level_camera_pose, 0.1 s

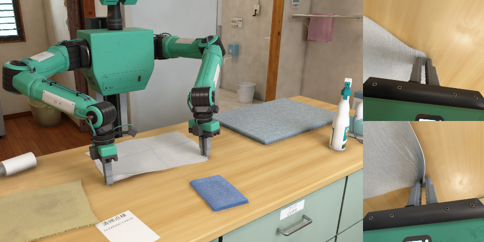R -230 528 932, 6 99 -10, 43 -12 -89, 9. L 85 528 1126, 7 99 -7, 71 -11 -69, 9. Camera 543, 0 34 94, 100 0 0
R443632483506599490543488411009 L521632532507599493571489431009

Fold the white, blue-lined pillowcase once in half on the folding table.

R442633484502600496543495410009 L521633532503600497572496431010
